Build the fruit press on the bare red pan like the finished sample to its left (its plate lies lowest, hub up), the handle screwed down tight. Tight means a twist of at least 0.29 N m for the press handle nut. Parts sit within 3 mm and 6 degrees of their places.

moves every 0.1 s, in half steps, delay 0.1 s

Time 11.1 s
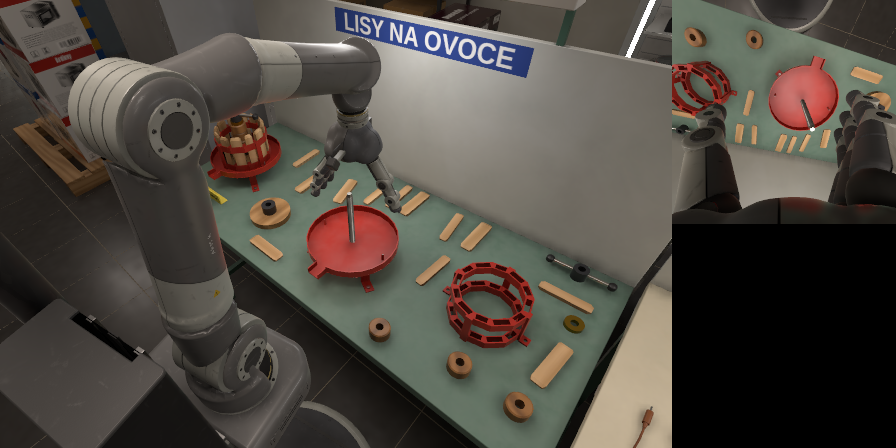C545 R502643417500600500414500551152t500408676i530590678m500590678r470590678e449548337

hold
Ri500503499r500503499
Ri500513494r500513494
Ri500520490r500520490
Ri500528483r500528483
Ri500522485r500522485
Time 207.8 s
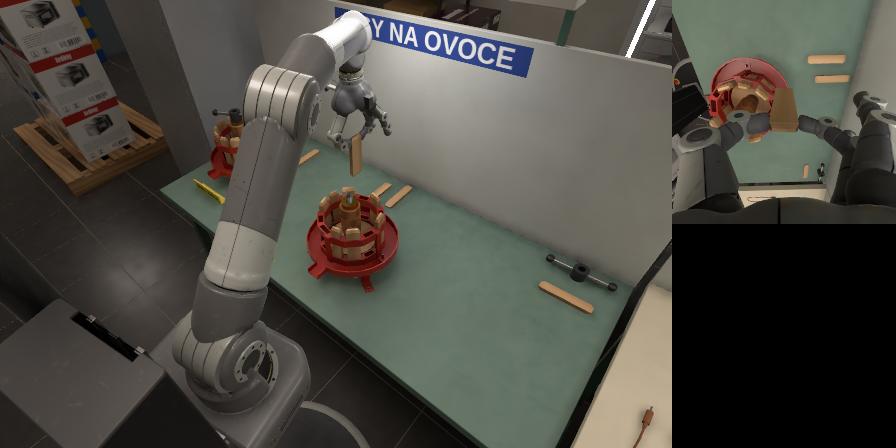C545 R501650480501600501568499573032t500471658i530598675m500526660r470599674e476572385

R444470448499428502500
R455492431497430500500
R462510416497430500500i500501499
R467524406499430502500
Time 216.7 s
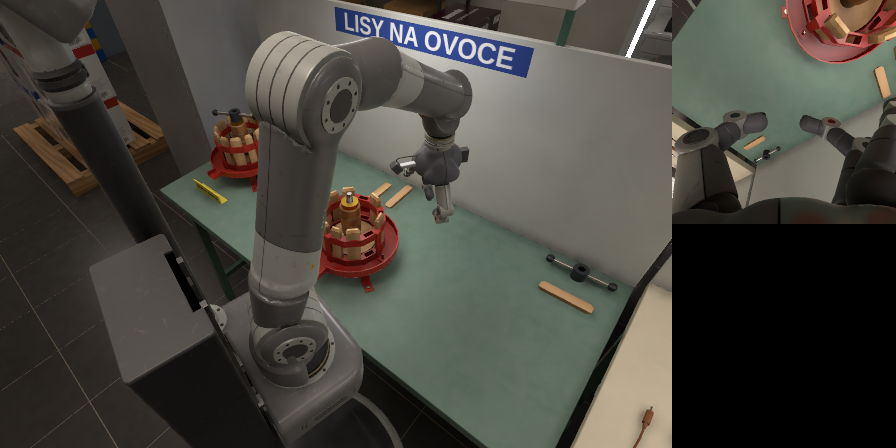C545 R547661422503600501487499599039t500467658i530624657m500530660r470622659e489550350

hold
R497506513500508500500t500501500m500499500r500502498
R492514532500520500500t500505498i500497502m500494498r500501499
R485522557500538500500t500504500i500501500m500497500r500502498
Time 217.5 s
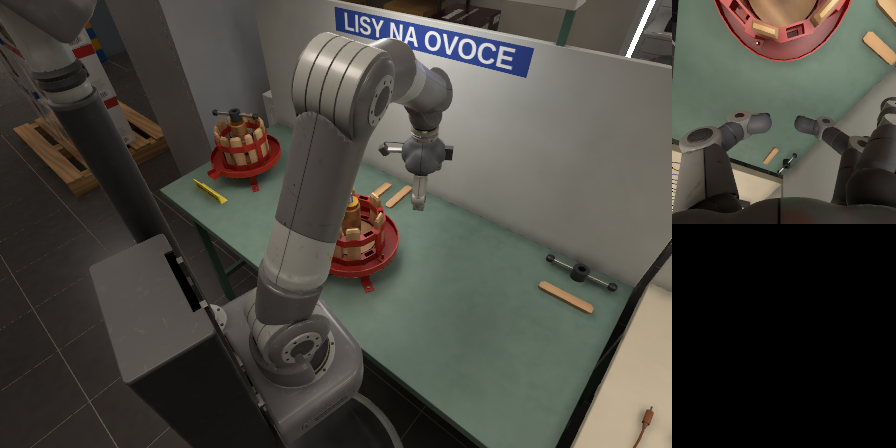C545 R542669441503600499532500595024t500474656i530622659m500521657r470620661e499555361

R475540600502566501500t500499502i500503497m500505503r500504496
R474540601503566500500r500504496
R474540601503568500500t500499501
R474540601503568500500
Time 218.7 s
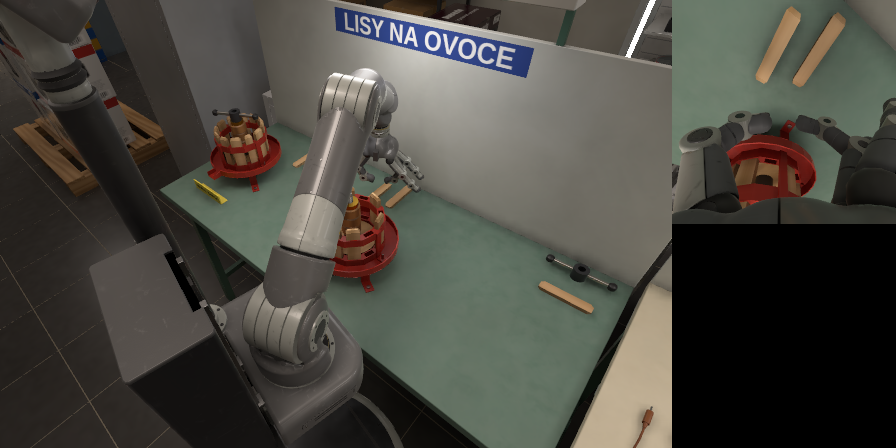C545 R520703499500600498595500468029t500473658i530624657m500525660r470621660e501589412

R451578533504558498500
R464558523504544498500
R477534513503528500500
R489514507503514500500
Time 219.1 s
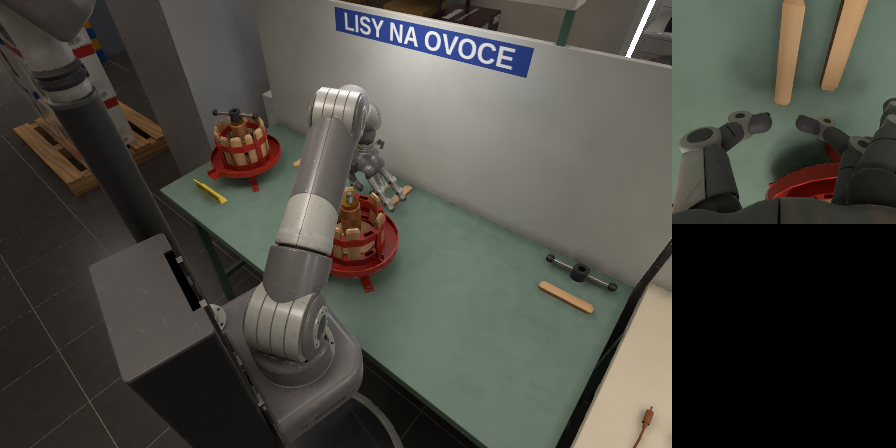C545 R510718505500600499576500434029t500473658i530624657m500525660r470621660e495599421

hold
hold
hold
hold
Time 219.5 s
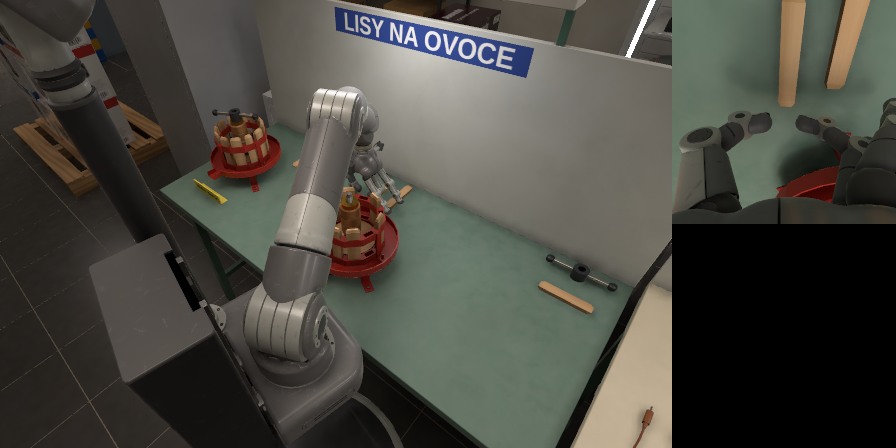C545 R509719506500600500573500432029t500473658i530624657m500525660r470621660e494600422

R504514498
R507528498499502502500
R508536499
R506534499
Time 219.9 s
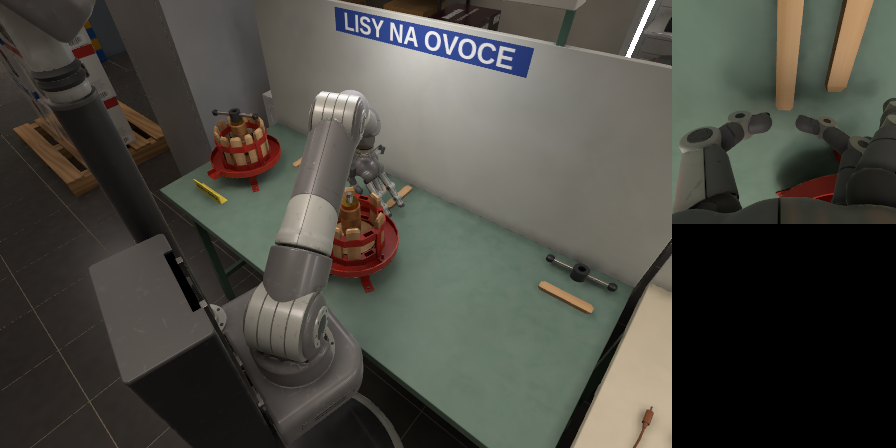C545 R510723505500600500572500431029t500473658i530624657m500525660r470621660e494602423

R501528498
R500518500
R500510500
hold
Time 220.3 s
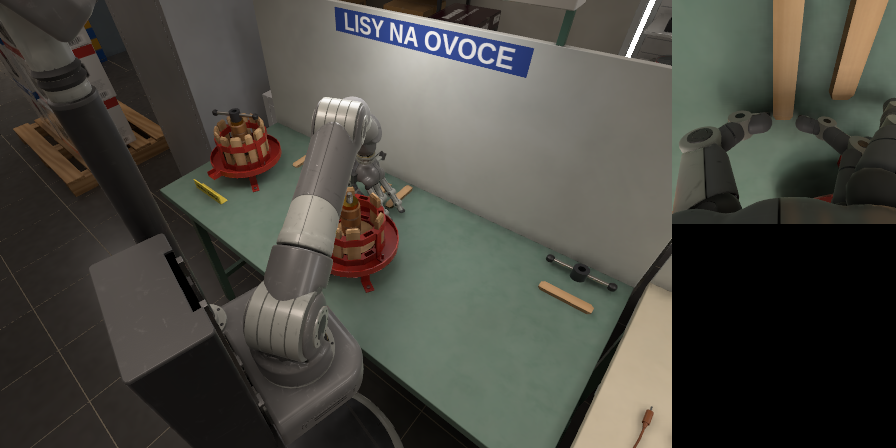C545 R511729505500600500572500431029t500473658i530624657m500525660r470621660e495605424

hold
Rt500506500m500496500r500503497
Rm500495500
Rt500506500m500495500
Rm500495500r500504496
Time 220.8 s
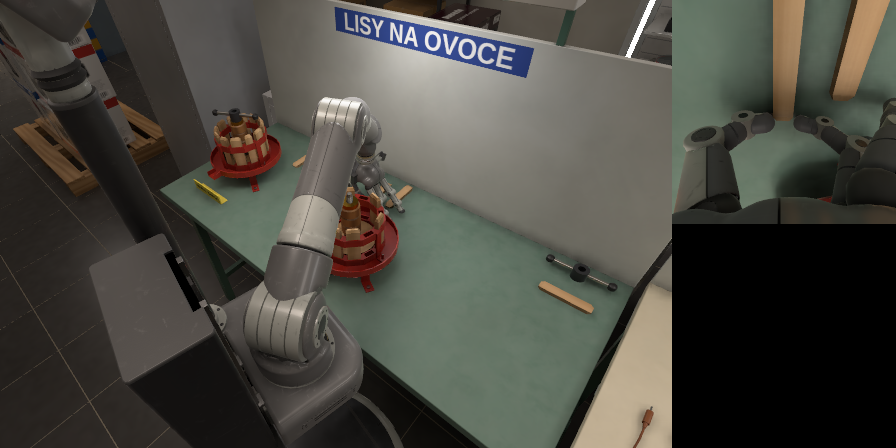C545 R511729505500600500572500431021t500477658i530624657m500521660r470620661e495606424

Rt500503500m500495500
Rt500498499m500498499
Rt500500499i500496504m500497498r500502498
R498492496i500494505r500499500
R495480493t500503499i500493506m500496499r500498501
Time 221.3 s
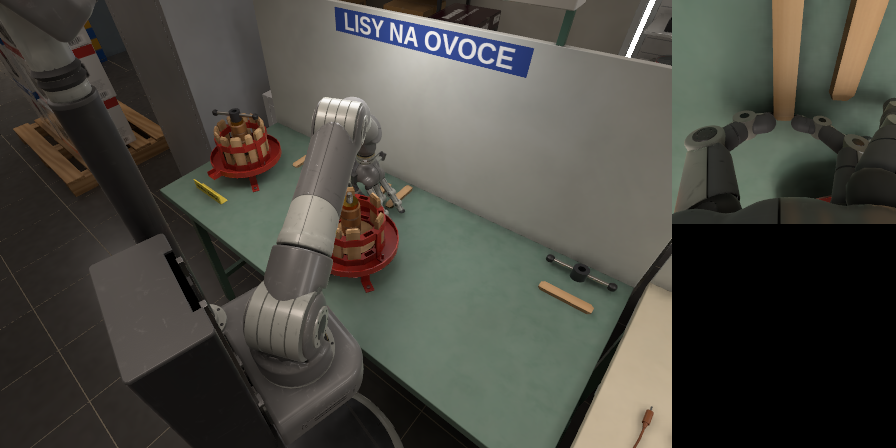C545 R511729505500600500572500431018t500477658i530624657m500519660r470620662e495606424

R490464490501500498500i500492506r500499501
R489448489i500492506
R490432490i500493505
R495422493i500495504m500496498r500501499
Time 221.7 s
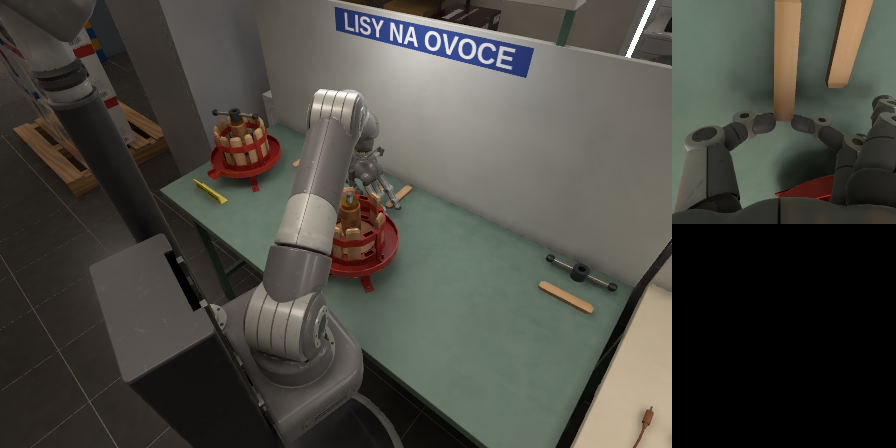C545 R509722503500600501572500431018t500478658i530615665m500519661r470615665e493599421

R505422504
R516432515
R537450537i500500499r500498501
R552468554
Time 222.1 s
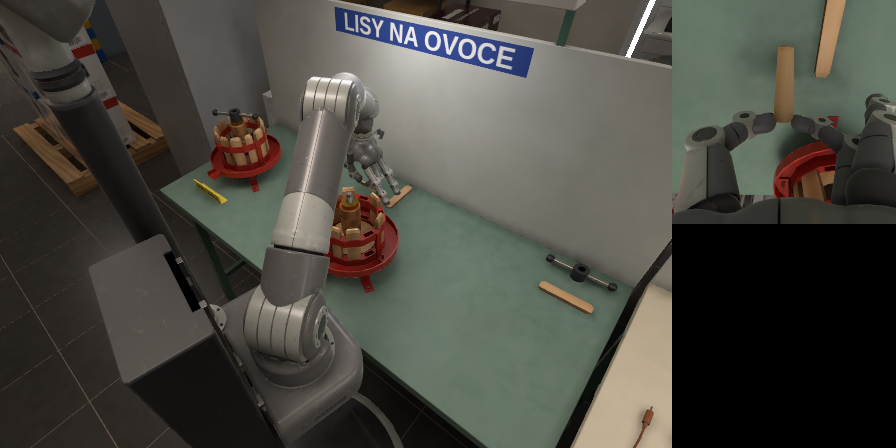C545 R510705504501600501572500431018t500478658i530610668m500519661r470615665e492591417

R553486555t500502499i500500499r500497502
R542496546i500499501r500496503
R529502531
R516506518
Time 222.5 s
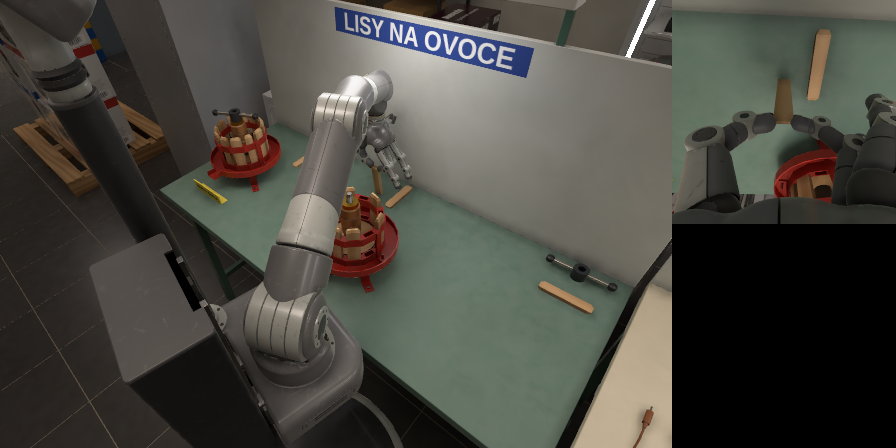C545 R520700515500600500572500431018t500478658i530610668m500519661r470612667e496604423

R507506508
hold
R500504500
hold
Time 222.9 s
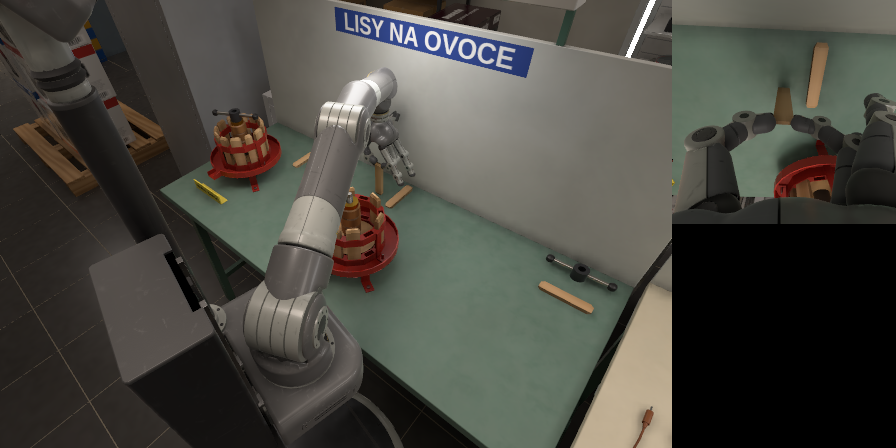C545 R523700518500600500572500431018t500477658i530609669m500519660r470610669e497608425

Rt500502499m500497499
R498512499t500501500m500499500
R498520499t500499500m500501500
R498520499
R498518499
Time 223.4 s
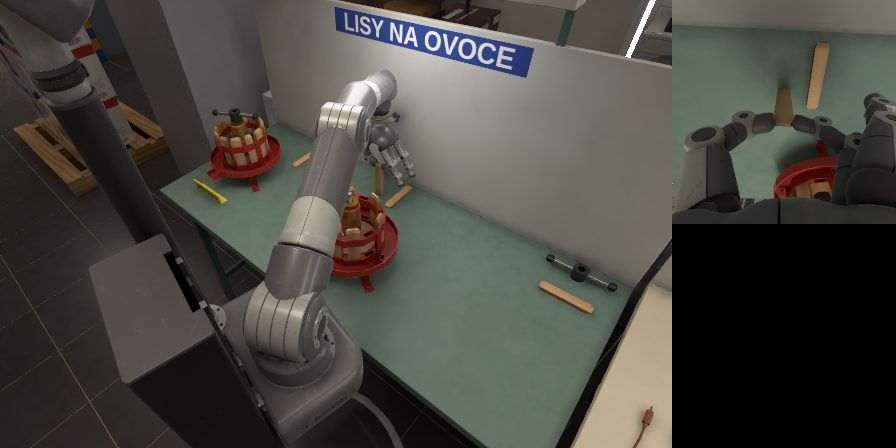C545 R523702518500600501573500431022t500476658i530609669m500521661r470610669e497609425

R498506499500498500500
R495492496500496500500
R493478492500494500500m500497500
R487466484500488500500m500497499e502464484
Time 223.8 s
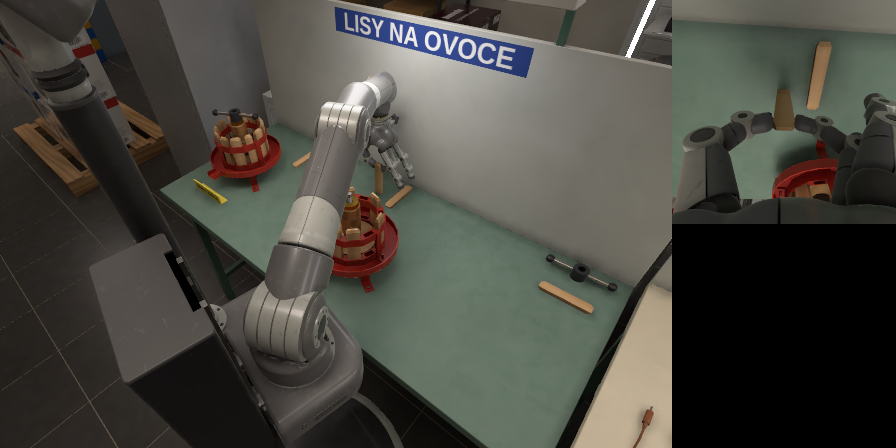C545 R522702517500600500574500433023t500476659i530609669m500522661r470610669e497608425

R469452462500468500500t500502500
R452440442500448500500t500502499m500496498
R439432429500440500500
R436432429497438500500t500502499
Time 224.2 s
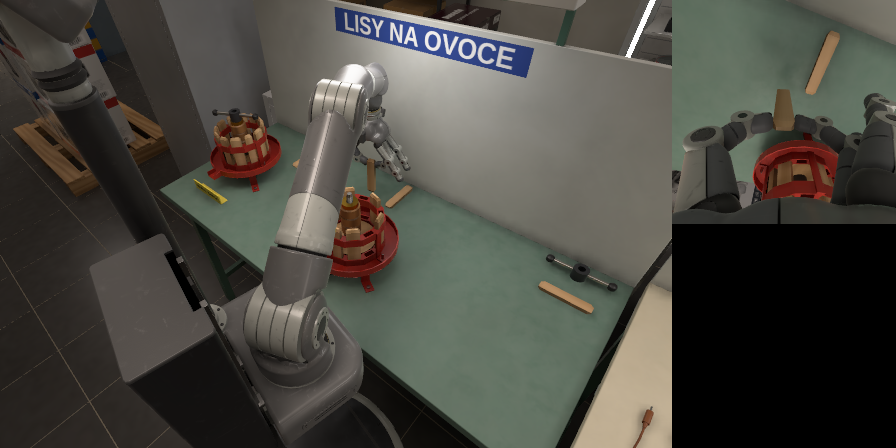C545 R516693510500600501587500451023t500475659i530609669m500521661r470610669e496593417

R436432429497436500500t500503499m500496498
R437432428497436500500
R439432426497436500500m500495498
R437432428497436500500
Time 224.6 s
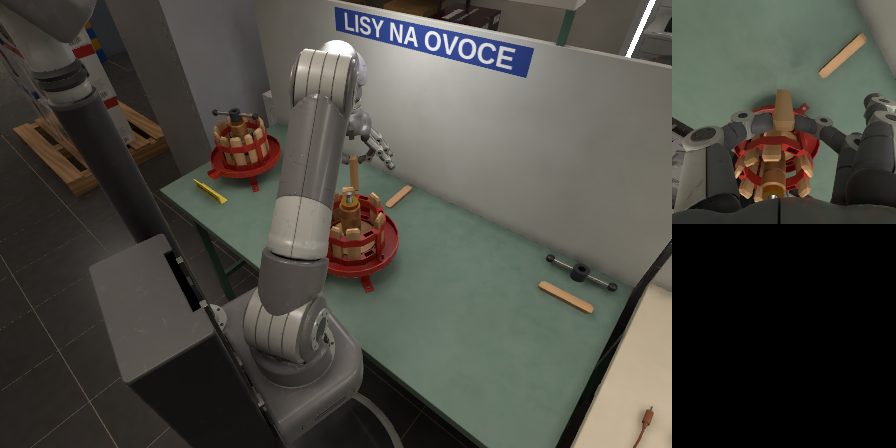C545 R502678494501600501600499498022t500476659i530609669m500521661r470610669e491573401

R439434429497436500500
R439432429497436500500
R437432428496438502500t500503499m500495498
R436432429496438502500m500494497
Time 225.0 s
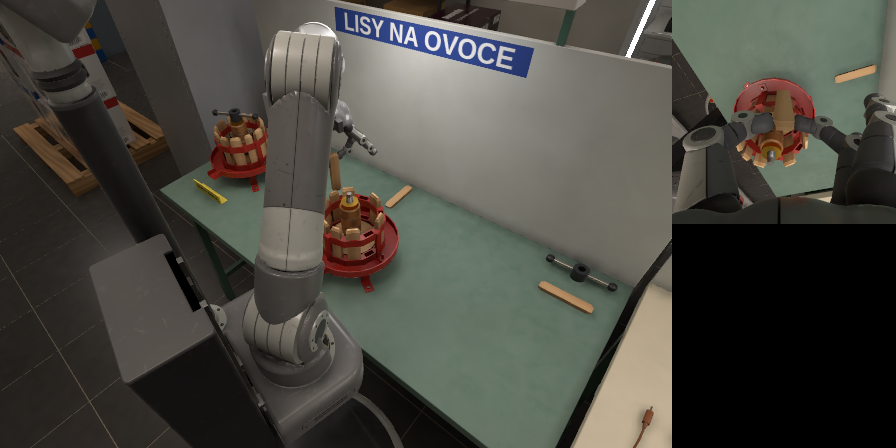C545 R486661476501600501586498552022t500476659i530609669m500521661r470610669e486560384

R438432430497436500500t500504498
R439434429497436500500
R449448432497436500500
R466468437497436500500
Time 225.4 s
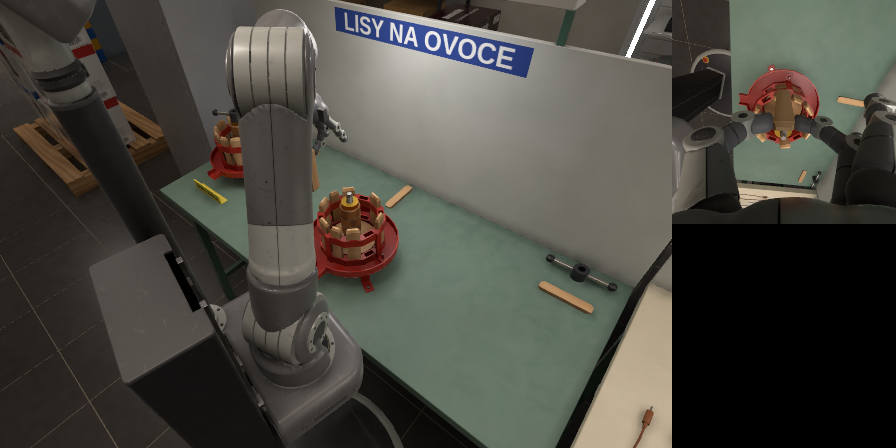C545 R474649462501600501556498583021t500476658i530609669m500521660r470610669e478552367

R498506445496438502500m500494497
R527544455496442502500m500493497
R536556470499454502500
R529550479499468502500
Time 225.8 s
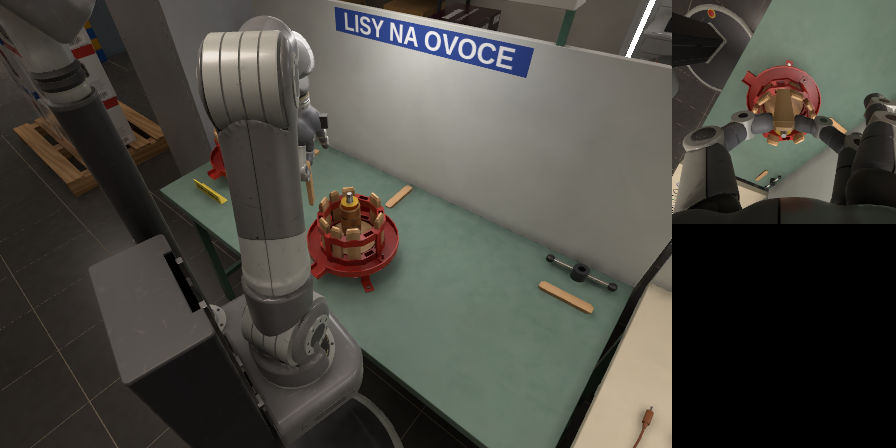C545 R473651449501600500507500600021t500476658i530609669m500521660r470610669e474549356

R517534488499482502500
R508522496t500504498
R503512500
R500506500m500492497
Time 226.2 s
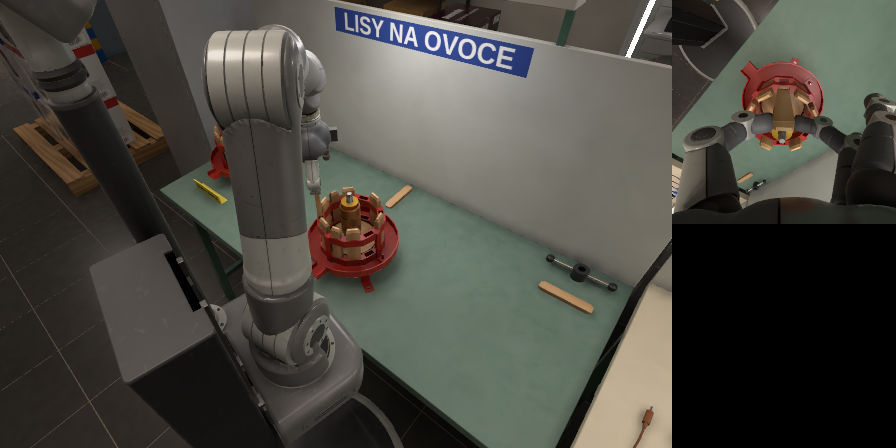C545 R477658447500600500496500600021t500476658i530609669m500521660r470610669e475549356

hold
R500500500
hold
Rt500505499
R500500500
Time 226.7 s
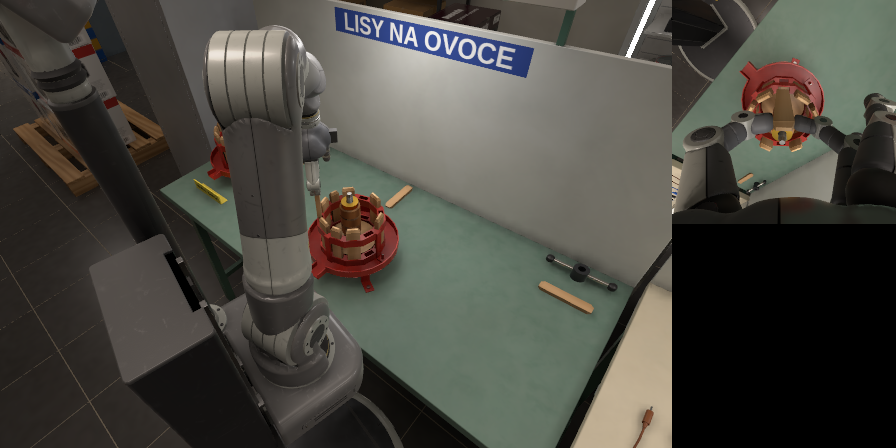C545 R476659447500600500496500600021t500476658i530609669m500521661r470610669e475549357

R500504500501500498500
R503510500503500500500
R501516498m500491496
R503522500t500505498
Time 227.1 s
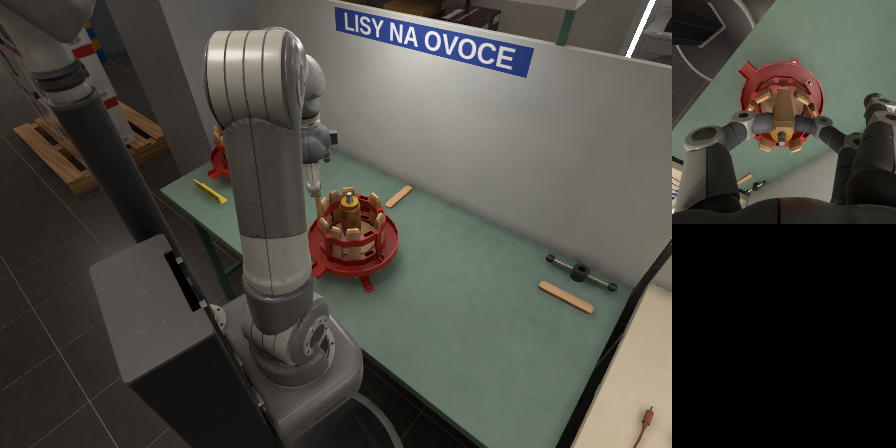C545 R477661447500600501496499600021t500476659i530609669m500521661r470610669e475549357

R500522500
R500518500
R500510500
hold
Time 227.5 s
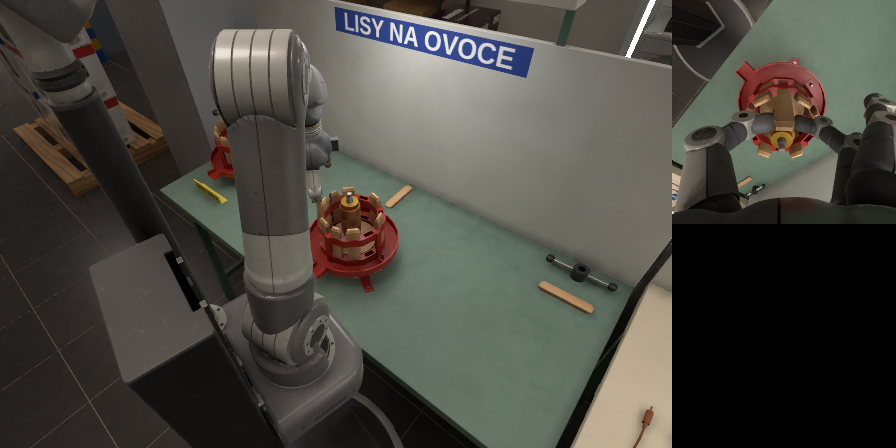C545 R477665447500600501496499600021t500476659i530609669m500521661r470610669e476549358

Rt500505497
Rm500490495
hold
R498508499501500498500
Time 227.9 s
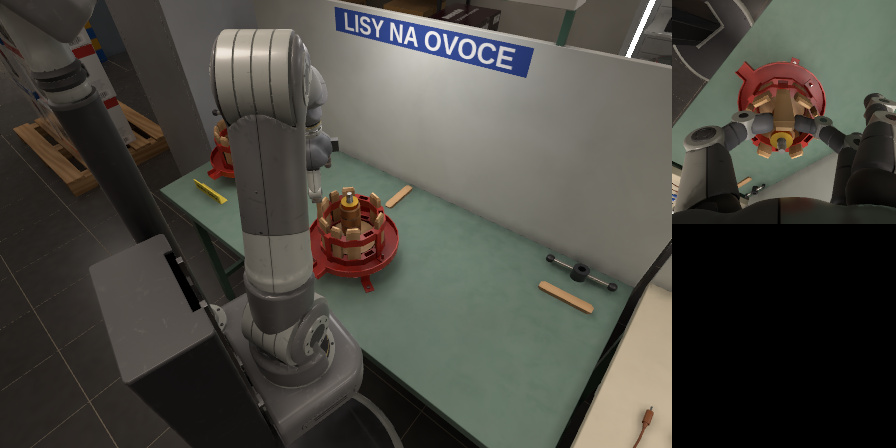C545 R477665447500600501496499600021t500477658i530609669m500521661r470610669e476550359

R498518499
R498530499
R499542502
R500550500
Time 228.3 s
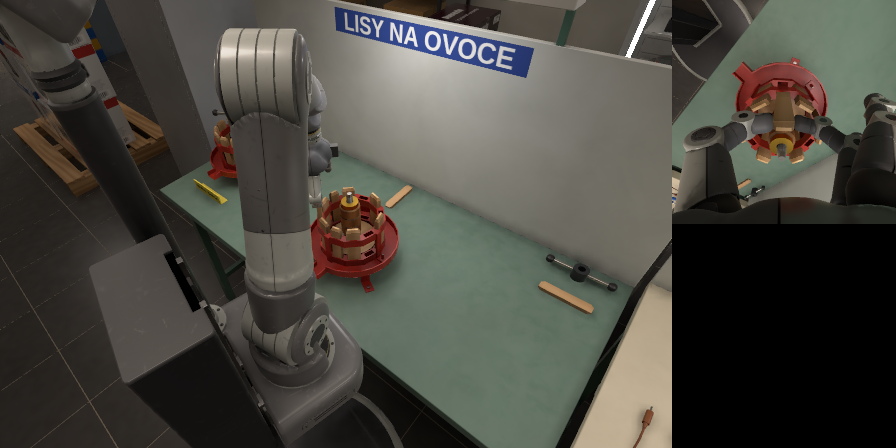C545 R477669447501600502496498600021t500476658i530609669m500521660r470610669e477550360

R500550500m500490495
R500540500501500498500
R500528497
R498514499
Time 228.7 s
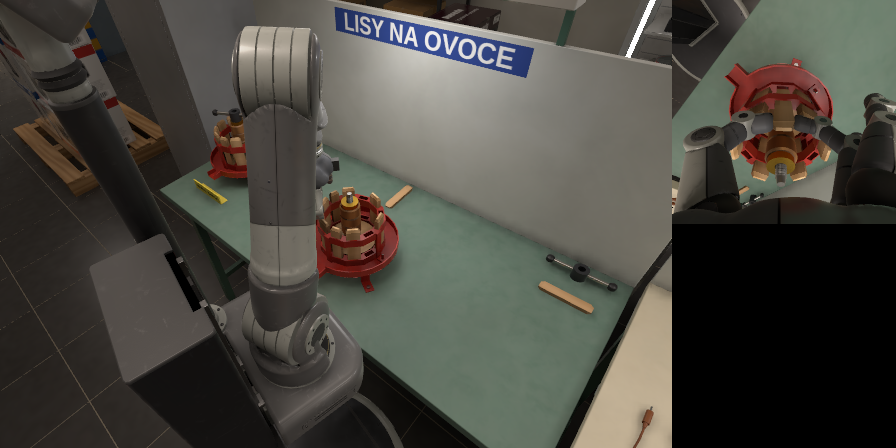C545 R477679447501600502496498600021t500476658i530609669m500520660r470610669e480552366

R500502500
Rm500489496
hold
hold
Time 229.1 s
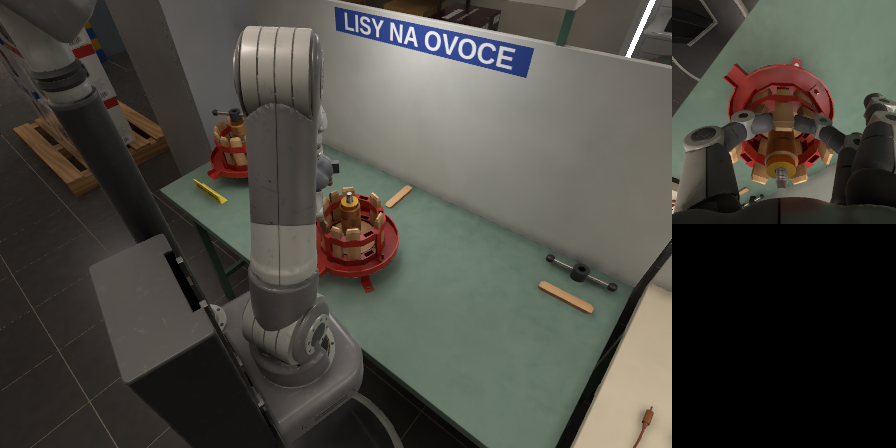C545 R477681447501600502496498600021t500476658i530609669m500520660r470610669e480552367

Rt500500498m500495496
Rt500499498m500496495
Rt500499498m500497495
Rt500499499m500498497
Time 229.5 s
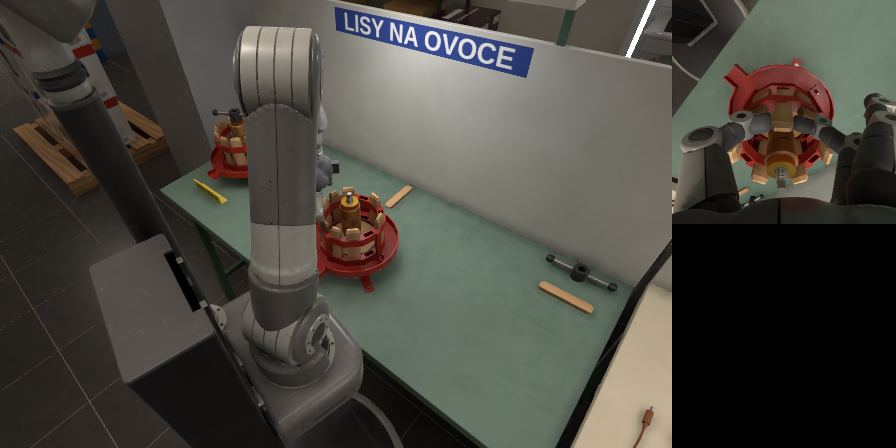C545 R476681447501600502496498600022t500474658i530609669m500520659r470610669e480552367

Rm500499499
Rt500499500m500500499
Rm500501500
Rt500499501m500502501
Rm500502502
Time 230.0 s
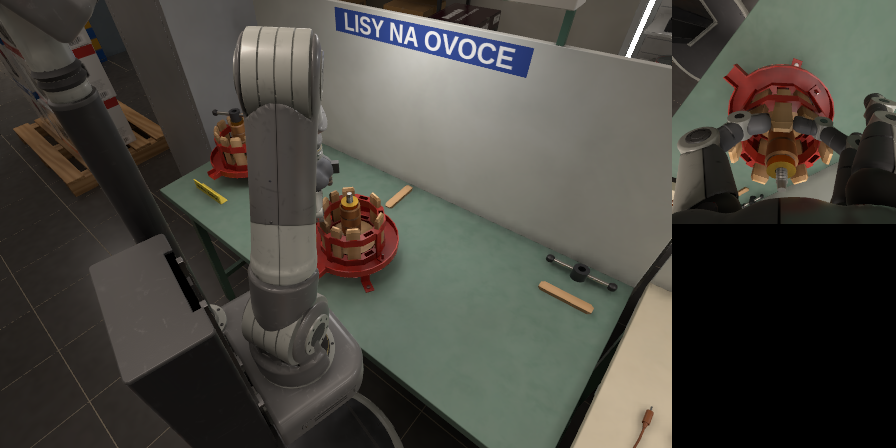C545 R476681447501600502496498600025t500472657i530609669m500521657r470610669e480552367

Rm500503502
Rt500500501i500506496m500504502r500506496
Rt500501500i500511492m500503501r500510492
Rt500501500i500512491r500511492
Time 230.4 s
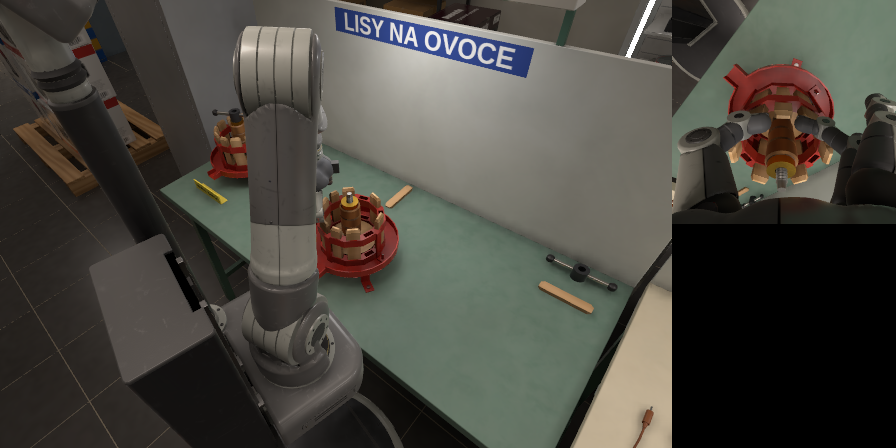C545 R476681447501600502496498600029t500472658i530612667m500524660r470613667e480552367

R500484500i500510492r500509493
R500464500r500506495
R511456521500492500500i500504497r500503497
R526462551499482502500r500502498
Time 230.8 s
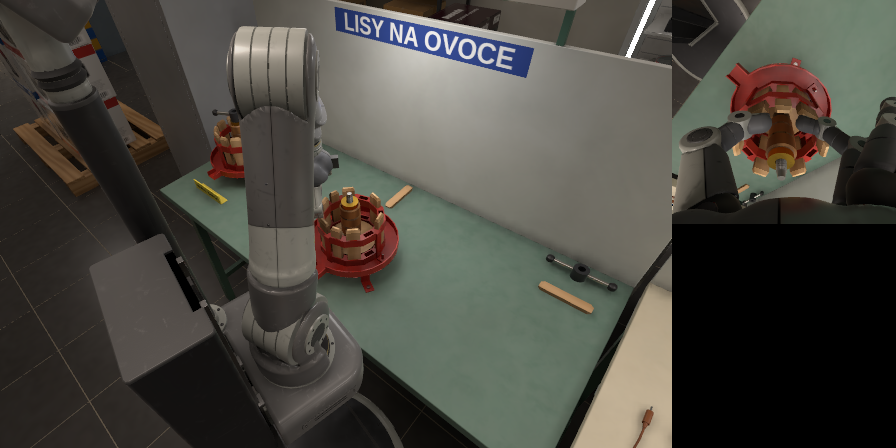C545 R477676447501600502495498600029t500473658i530623658m500525660r470623659e479551365

R541478581497478500500
R548494597498476499500r500505496
R549504600500476500500i500501499
R553512595500476500500r500502498
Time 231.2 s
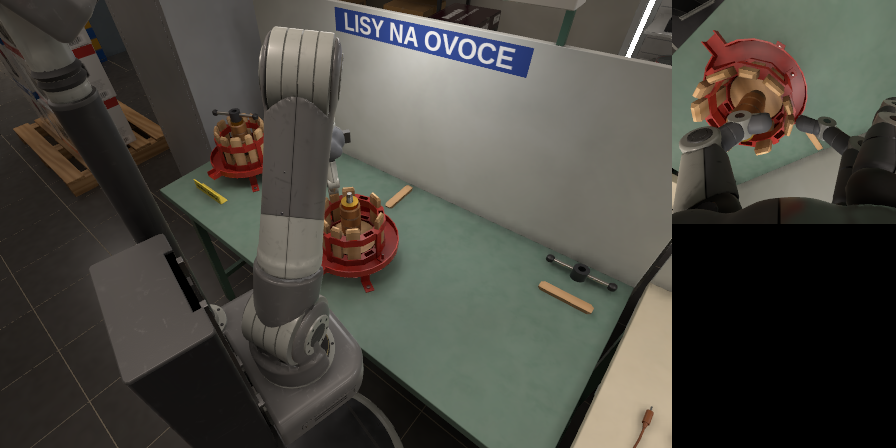C545 R486672466501600501478499597029t500473658i530623658m500525660r470624658e486556375

R556526585500476500500i500502498e550552570
R557540573503476500500e550554562
R561558558503474500500
R561572545501474498500
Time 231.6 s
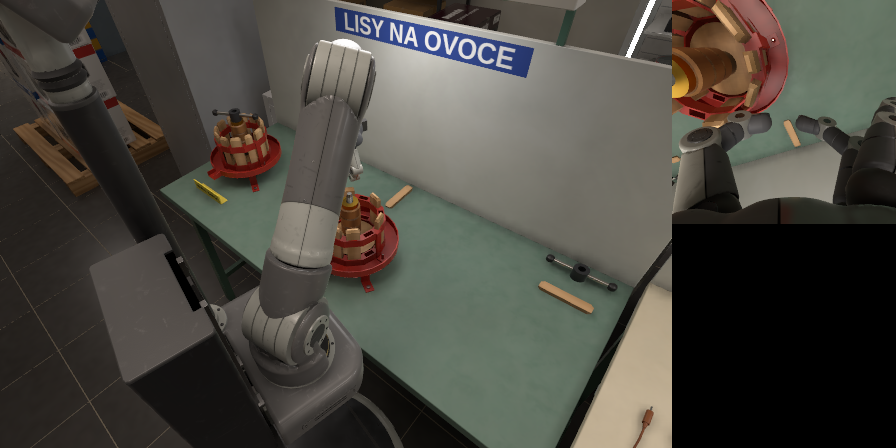C545 R498679483500600500460500592029t500473658i530623659m500525660r470625657e497567391

R564582538501476498500
R564588535503476500500
R566590532503476500500
R566590532501476498500
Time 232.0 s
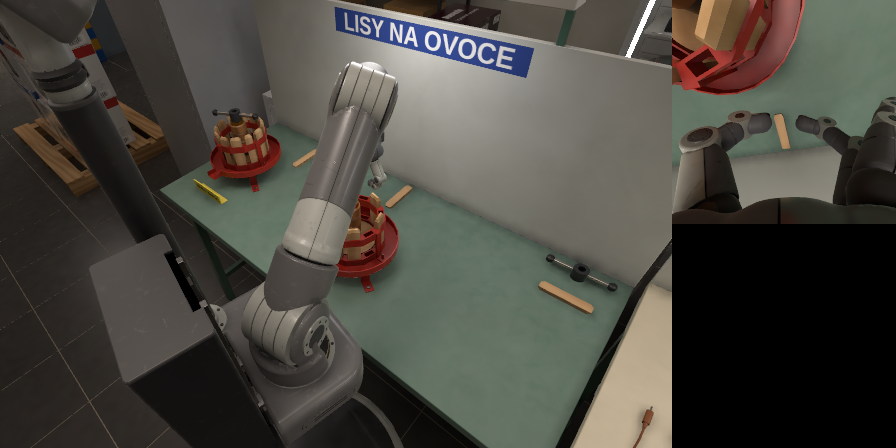C545 R512697492500600500443500582029t500473658i530623659m500525660r470625657e507581403

R564586532501476498500
R558582530501478498500
R545564523503482500500
R530542516503488500500
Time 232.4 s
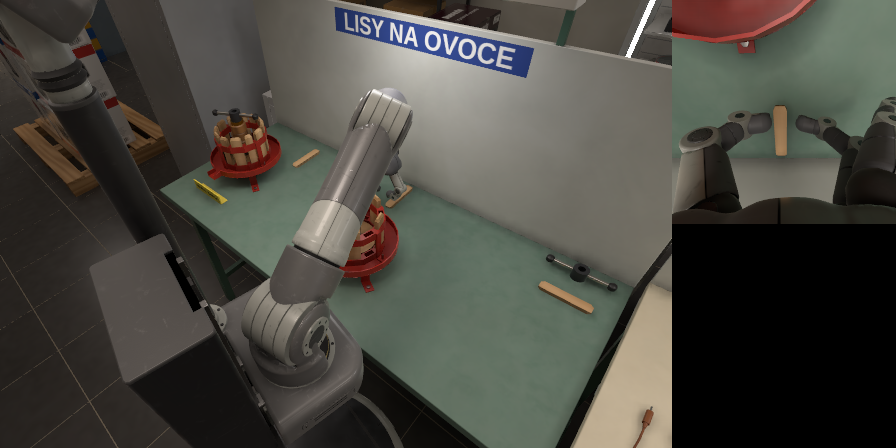C545 R526716499500600499430501571029t500473658i530623659m500525660r470625657e514598412

R517518508501494498500
hold
hold
hold
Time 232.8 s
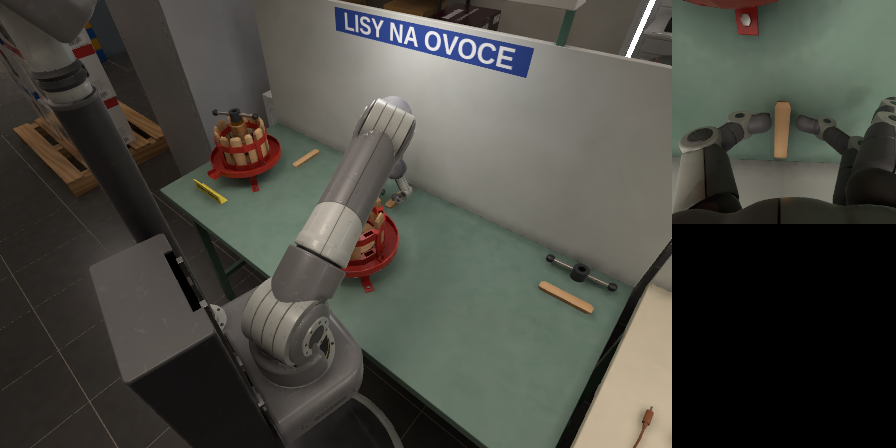C545 R529720500500600500427501568029t500473658i530623659m500525660r470625657e516604414

R500514500
R500528500
R500536500
R500534500502500501500
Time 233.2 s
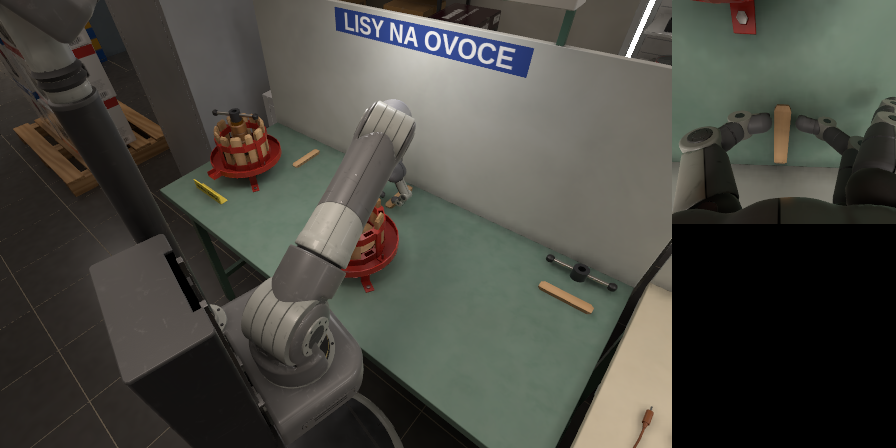C545 R529724500501600500427501568029t500473658i530623659m500525660r470625657e517606415

R500528500
R501518498
R500508500
hold
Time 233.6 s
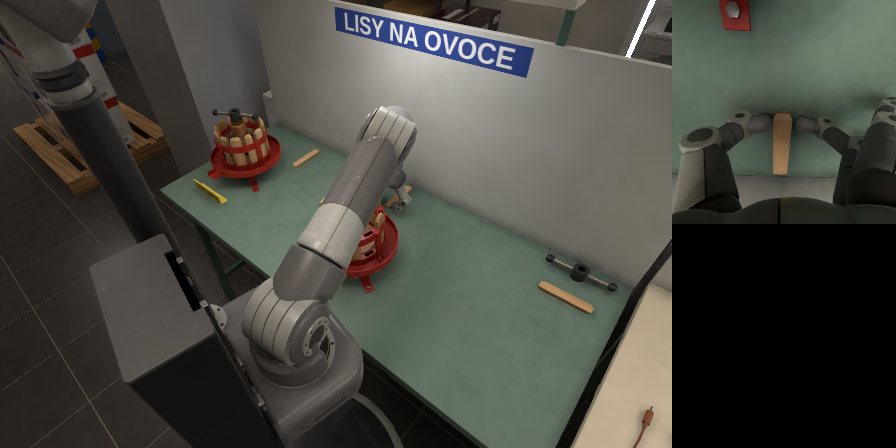C545 R529729500500600500427500568029t500473658i530623659m500525660r470625657e517609416

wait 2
Rt500505500i500502498m500495500
hold
Rm500495500
Rt500503500m500495500
